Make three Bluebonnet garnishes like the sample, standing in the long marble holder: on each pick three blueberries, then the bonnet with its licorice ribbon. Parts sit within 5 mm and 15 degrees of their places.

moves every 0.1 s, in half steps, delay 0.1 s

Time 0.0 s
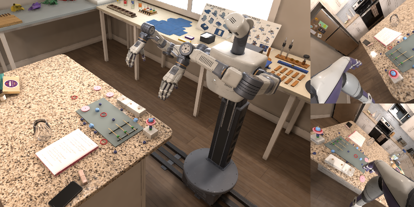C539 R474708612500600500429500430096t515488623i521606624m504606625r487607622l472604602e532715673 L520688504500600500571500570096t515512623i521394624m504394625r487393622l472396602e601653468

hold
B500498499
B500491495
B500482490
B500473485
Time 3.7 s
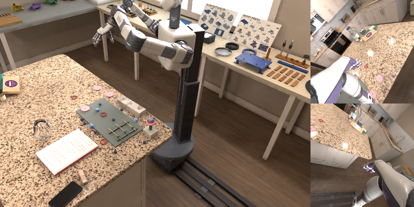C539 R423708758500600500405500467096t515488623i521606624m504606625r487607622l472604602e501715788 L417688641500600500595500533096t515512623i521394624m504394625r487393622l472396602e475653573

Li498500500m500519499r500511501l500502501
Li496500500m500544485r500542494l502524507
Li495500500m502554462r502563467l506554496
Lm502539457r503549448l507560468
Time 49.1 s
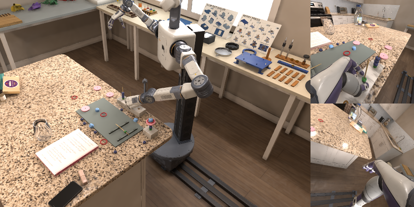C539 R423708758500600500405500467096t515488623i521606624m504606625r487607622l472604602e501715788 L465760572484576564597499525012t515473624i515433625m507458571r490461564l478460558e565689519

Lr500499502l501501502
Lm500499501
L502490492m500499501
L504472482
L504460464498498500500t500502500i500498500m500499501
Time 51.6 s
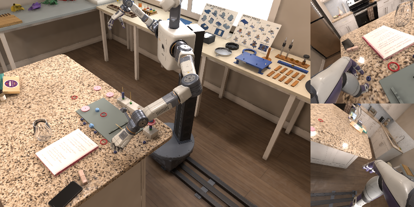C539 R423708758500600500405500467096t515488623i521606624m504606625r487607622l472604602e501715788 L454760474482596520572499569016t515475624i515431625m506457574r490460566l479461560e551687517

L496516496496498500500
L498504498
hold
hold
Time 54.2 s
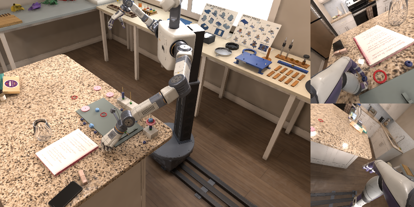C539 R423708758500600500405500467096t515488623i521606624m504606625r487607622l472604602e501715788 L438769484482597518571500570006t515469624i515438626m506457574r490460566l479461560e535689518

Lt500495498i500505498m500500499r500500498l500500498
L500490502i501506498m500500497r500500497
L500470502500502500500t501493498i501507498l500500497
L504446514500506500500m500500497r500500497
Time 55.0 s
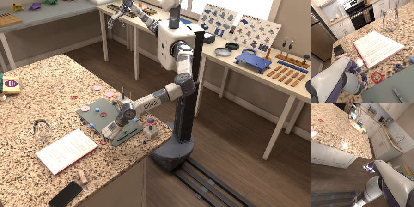C539 R423708758500600500405500467096t515488623i521606624m504606625r487607622l472604602e501715788 L440757490483597519576500565004t515468624i516440625m507456569r491460561l479461556e543685517

L529446598502528498500
L529454602500530498500
L531458604500530500500
L531462606502530500500
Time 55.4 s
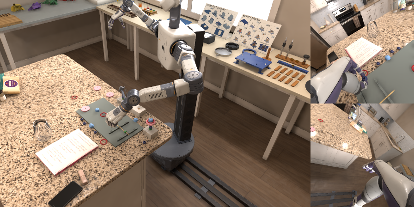C539 R423708758500600500405500467096t515488623i521606624m504606625r487607622l472604602e501715788 L446745508487597522586500552004t515468624i516440625m507456567r490459560l478460554e554682518

L531464606502532500500
L531470606502532498500
L531472608502532498500
L529474610502532500500
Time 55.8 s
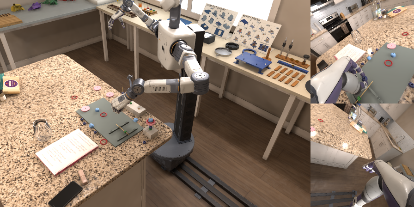C539 R423708758500600500405500467096t515488623i521606624m504606625r487607622l472604602e501715788 L452738529491597524594500533004t515468624i516440625m507456567r490459560l478460554e561684518

L531474610502530500500
L531478610502528500500
L531480610502526500500
L531486604500522498500
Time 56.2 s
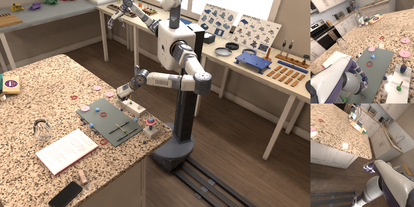C539 R423708758500600500405500467096t515488623i521606624m504606625r487607622l472604602e501715788 L458733550496597525599500514004t515468624i516440625m507456567r490459560l478460554e564684519

L529490594500518498500
L524494576500514500500
L516498556502510500500
L510500534
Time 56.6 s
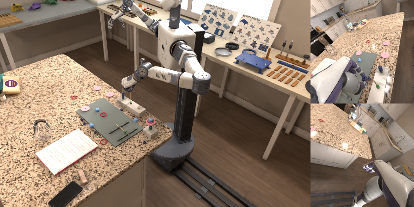C539 R423708758500600500405500467096t515488623i521606624m504606625r487607622l472604602e501715788 L463731568500597525600500501004t515468624i516440625m507456567r490459560l478460554e562683519

L504502516
hold
hold
hold
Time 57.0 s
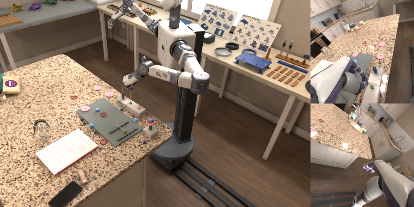C539 R423708758500600500405500467096t515488623i521606624m504606625r487607622l472604602e501715788 L465731573500597526600500499004t515468624i516440625m507456567r490459560l478460554e561683518

L500514498
L500526496e502498502
L500536496e502498500
L500538498
L500552500
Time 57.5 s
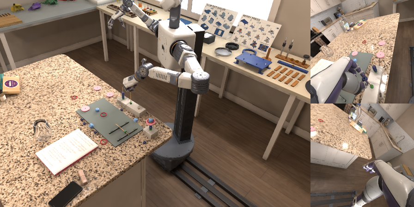C539 R423708758500600500405500467096t515488623i521606624m504606625r487607622l472604602e501715788 L465735573500597526600500499004t515468624i516440625m507456567r490459560l478460554e561683518

L500564500
L500576500
L500576500
L500564500
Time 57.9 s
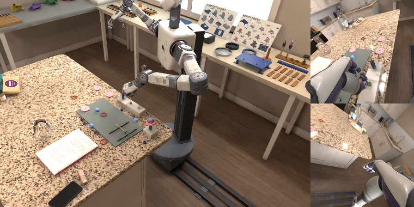C539 R423708758500600500405500467096t515488623i521606624m504606625r487607622l472604602e501715788 L465747573501597526600500499004t515468624i516440625m507456567r490459560l478460554e559684518

L500546500t501495499i500504499m500500499r500499499l500500499
L500528500t500498500i500501500r500500499l500500499
Lt500501500i500499500m500500501r500500501l500500501
L500504500t500503500i500497500m500500501r500500501l500500501
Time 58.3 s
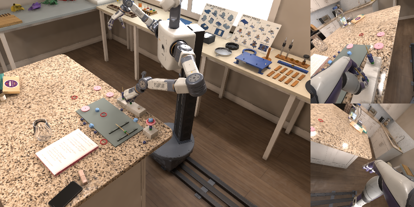C539 R423708758500600500405500467096t515488623i521606624m504606625r487607622l472604602e501715788 L465757573501597526600500499005t515468625i515439626m507456567r490459559l478460554e556686518

Lt500505500i500495500
Lt500506500i499494500m500500502r500500502l500500502
Lt500503500r500502503
Li500498500m499499503r500501504
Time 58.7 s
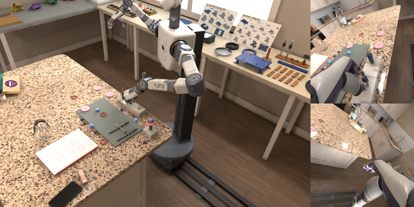C539 R423708758500600500405500467096t515488623i521606624m504606625r487607622l472604602e501715788 L465757573500597526600500499012t515473625i515434626m507456568r490459561l478460555e556686518

Lm500500502r500501503l501500502
Lm500500502
L500486500m500500502r500500502
L500462500m500500502l500501501
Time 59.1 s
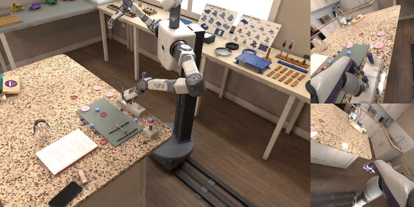C539 R423708758500600500405500467096t515488623i521606624m504606625r487607622l472604602e501715788 L465757573500597526600500499015t515474625i515432626m507456571r490460565l478460558e556686518

L500430500m500500502
L500402500
L502392498t500501500i500499500m500500501l501500501
L504402490500498500500
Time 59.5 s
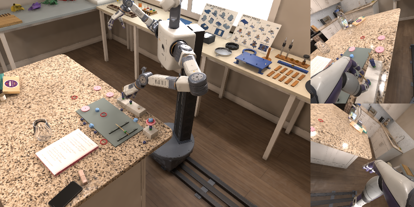C539 R423708758500600500405500467096t515488623i521606624m504606625r487607622l472604602e501715788 L464746573500597526600500499015t515474625i515432626m507456573r490460566l478461559e560685518

L512420468500494500500
L522434436500488500500
L533450410500482500500
L541466396500478500500
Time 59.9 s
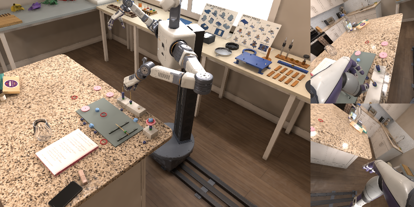C539 R423708758500600500405500467096t515488623i521606624m504606625r487607622l472604602e501715788 L467729567499597526600500503016t515475625i515431626m507456574r490460566l479461559e567685520

L543480388500476498500e574538526
L543492386500474498500e566542528
L541500386500474500500
L539508388500472500500
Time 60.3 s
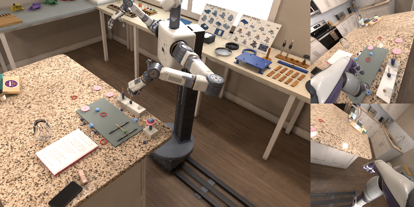C539 R423708758500600500405500467096t515488623i521606624m504606625r487607622l472604602e501715788 L475724546495597526598500519016t515475625i515431626m507456574r490460566l479461559e582692525

L541518386500470498500
L541524388500470498500
L539532390498470500500e530518520
L537540392498470500500e526518518
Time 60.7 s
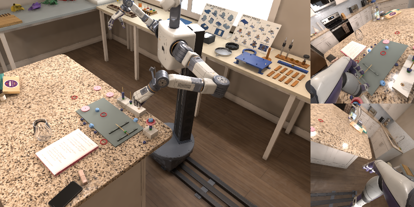C539 R423708758500600500405500467096t515488623i521606624m504606625r487607622l472604602e501715788 L483726524490596525593499538016t515475625i515431626m507456574r490460566l479461559e591696530

L535552396498470500500e520512514
L533562402498470500500e518506512
L529578414500474500500e512504508
L522590428500476500500e502502502
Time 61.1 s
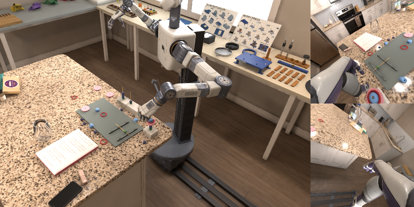C539 R423708758500600500405500467096t515488623i521606624m504606625r487607622l472604602e501715788 L490736504486596522583500555016t515475625i515431626m507456574r490460566l479461559e595698533

L514598446498478500500e498496498
L508598466498482500500e492496494
L502584484498486500500
L498562496e488484490
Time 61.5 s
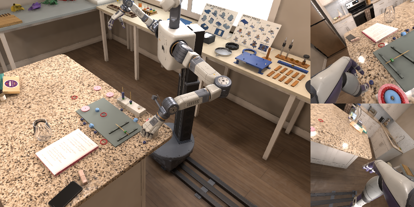C539 R423708758500600500405500467096t515488623i521606624m504606625r487607622l472604602e501715788 L493754492483597520574500567016t515475625i515431626m507456574r490460566l479461559e595698533

L498538502500494500500e488480490
L498518502500498500500
hold
hold
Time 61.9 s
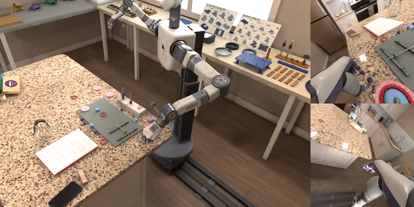C539 R423708758500600500405500467096t515488623i521606624m504606625r487607622l472604602e501715788 L493763492482596519571500570016t515475625i515431626m507456574r490460566l479461559e593695531

hold
L498500500500508500500
L496500502500516500500
L494500502500524500500
L494498502500526500500e492506496
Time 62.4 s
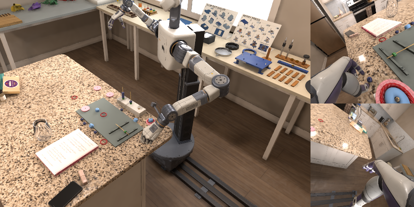C539 R423708758500600500405500467096t515488623i521606624m504606625r487607622l472604602e501715788 L492763492483597520575500566016t515475625i515431626m507456574r490460566l479461559e592695530

L496500500500522500500e496530502
L498500502500512500500
Le504522506
hold
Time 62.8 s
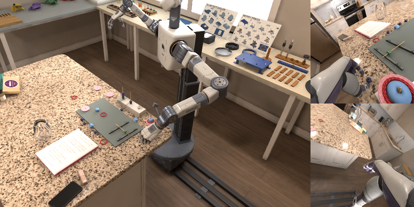C539 R423708758500600500405500467096t515488623i521606624m504606625r487607622l472604602e501715788 L492763492486597522583500555016t515475625i515431626m507456574r490460566l479461559e591698530

hold
hold
L500506502500494500500
L498512504500486500500e500488498
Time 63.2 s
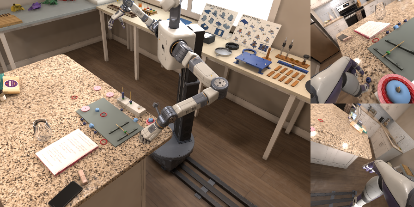C539 R423708758500600500405500467096t515488623i521606624m504606625r487607622l472604602e501715788 L492763492486597522583500555016t515475625i515431626m507456574r490460566l479461559e591700531

L498518506500484500500e498482496
L496520506500488500500e494484494
L496522506500492500500e494484494
L496522506t500494500i500506500e490484492
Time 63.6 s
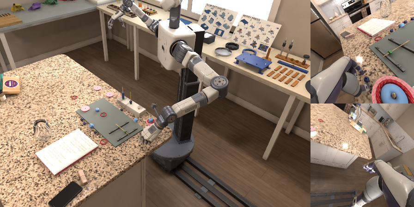C539 R423708758500600500405500467096t515488623i521606624m504606625r487607622l472604602e501715788 L491766493484597520578500563016t515475625i515431626m507456574r490460566l479461559e591697530

L498516504e492488494
L498510502t500494500i500507500e496488496
Lt500495500i500507500
Lt500495500i500507500
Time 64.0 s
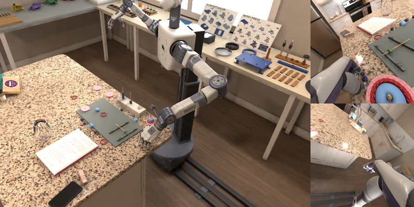C539 R423708758500600500405500467096t515488623i521606624m504606625r487607622l472604602e501715788 L491769494484597520577500564007t515469625i515438626m507456574r490460566l479461559e589695529

Lt501497499i501504499
Lt501493498i501507497m500500498r500499498l500500498
Lm500500497r500500497
L500488500500502500500t501495498i501504498m500500497r500500497l500500497
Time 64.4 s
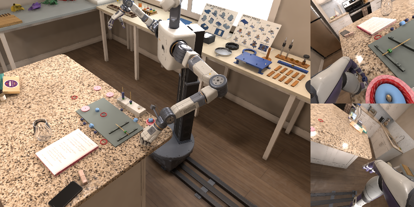C539 R423708758500600500405500467096t515488623i521606624m504606625r487607622l472604602e501715788 L490769494484597520577500564005t515469625i516441626m507456573r490460565l479460558e589694529

L500466500m500500497r500500497e508496504
L498436504500506500500m500500497l500499498e516492508
L496410510500510500500i500504499r500499498e518496510
L492394522500514500500e516504510
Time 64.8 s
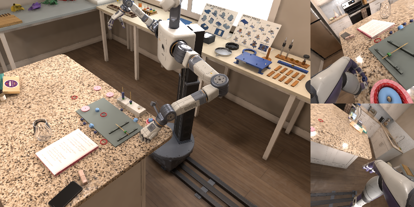C539 R423708758500600500405500467096t515488623i521606624m504606625r487607622l472604602e501715788 L490761494484597520579500562005t515469624i516440625m507456569r490460562l478460556e591693529

L488388534500518500500
L484394552500522500500
L480402566500524500500
L474414580502526500500
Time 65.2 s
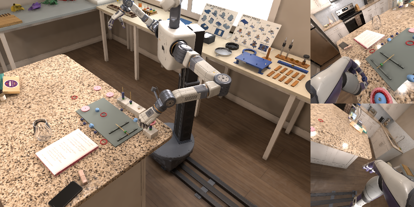C539 R423708758500600500405500467096t515488623i521606624m504606625r487607622l472604602e501715788 L488740502487597522586500551005t515468624i516440625m507456568r490459561l478459555e593694531

L469424590502526500500t501494499i501506499r500499499e484500490
L465440600502526500500m500500499l500500499e476498486
L465452606500528500500i501506498m500500498r500499498e472494484
L463466612500528500500e464484480
